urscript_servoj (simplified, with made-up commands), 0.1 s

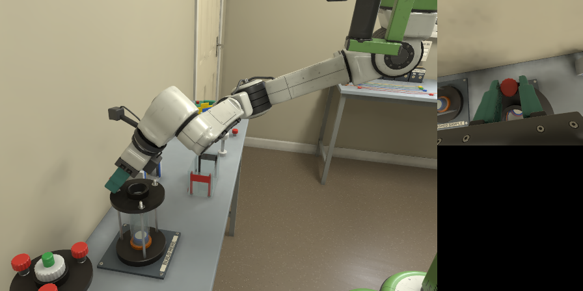R joints -4 64 -79 87 28 -91 -102, 900 390 200, 58 6 -81, 10 -100 0, 30. Torso joints 549. Base. Camera 546 929 619, 20 -86 -46, -97 -25 5
servoj([-0.0712, 1.1222, -1.3826, 1.5130, 0.4973, -1.5943, -1.7834])
rq_move(174)
set_torso([0.549])
set_base([0.000, 0.000, 0.0000])

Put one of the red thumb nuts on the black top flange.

servoj([-0.0711, 1.1222, -1.3824, 1.5142, 0.4977, -1.5955, -1.7832])
rq_move(148)
